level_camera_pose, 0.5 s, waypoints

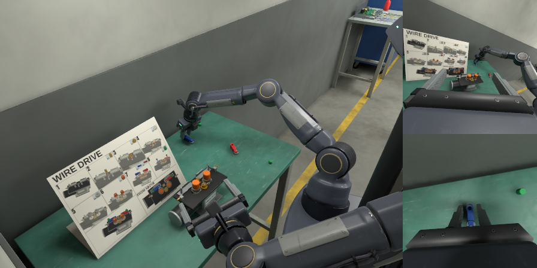R -95 813 1123, -24 94 24, 70 0 71, 32. L -1 520 464, -33 21 92, 89 -26 38, 110. Base. Camera 1664, -1 59 81, 100 2 0
R476703531476594524570500571032 L500630366467521592589474538110 B500500500

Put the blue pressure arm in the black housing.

R476705531476594524570500571008
